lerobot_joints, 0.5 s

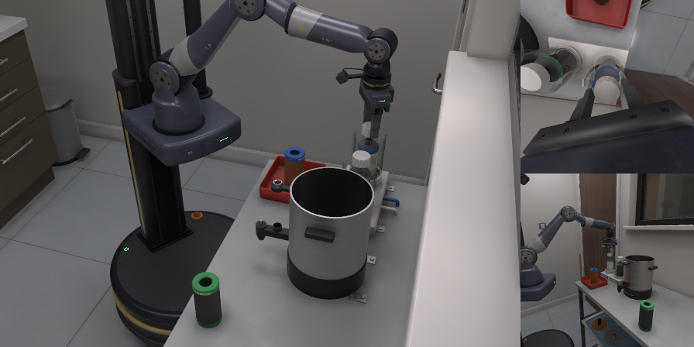R joints -28 51 46 -1 82 -31, 588 277 204, 0 -1 -100, -86 51 -1, 52. Torso joints 497. Base. Camera 1400 -700 957, -65 49 -59, 61 79 -1
{"j1.pos": -27.8, "j2.pos": 51.4, "j3.pos": 46.3, "j4.pos": -0.5, "j5.pos": 82.3, "j6.pos": -31.5, "grip.pos": 47, "t1.pos": 497.2, "forward.pos": 0.0, "left.pos": 0.0, "turn_left.pos": 0.0}

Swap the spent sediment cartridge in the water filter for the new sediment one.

{"j1.pos": -27.8, "j2.pos": 51.2, "j3.pos": 46.7, "j4.pos": -0.3, "j5.pos": 81.8, "j6.pos": -93.9, "grip.pos": 47, "t1.pos": 497.2, "forward.pos": 0.0, "left.pos": 0.1, "turn_left.pos": 0.0}
